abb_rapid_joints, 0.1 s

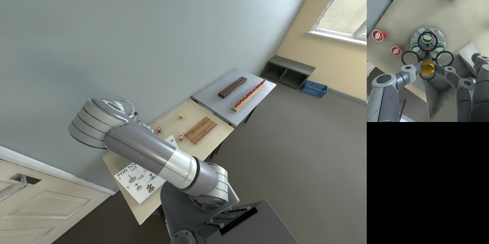R joints -54 48 -41 100 26 56 95, 575 225 1059, 0 0 -100, -45 -89 0, 24, tips 0 -25 175, 30 98 175, 0 22 177, -30 104 173. Torso joints 956. Base. Camera 8 126 1818, 57 -26 -78, -41 -91 0
MoveAbsJ [-53.8,48.0,-40.7,100.2,26.2,55.6,95.4], vmax, fine, tool0;
g_MoveTo 24.1;
Set_thumb [0.0,-25.5,175.2];
Set_index [30.3,97.9,174.9];
Set_middle [0.0,22.0,177.2];
Set_ring [-30.3,103.7,172.7];
Set_torso [955.5];
Set_base [0.0,0.0,0.0];

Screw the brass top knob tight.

MoveAbsJ [-54.1,48.4,-41.1,100.1,26.7,55.8,96.8], vmax, fine, tool0;
g_MoveTo 9.5;
Set_thumb [0.0,-3.2,166.4];
Set_index [30.3,94.6,176.3];
Set_middle [0.0,-12.0,161.2];
Set_ring [-30.3,101.7,173.6];
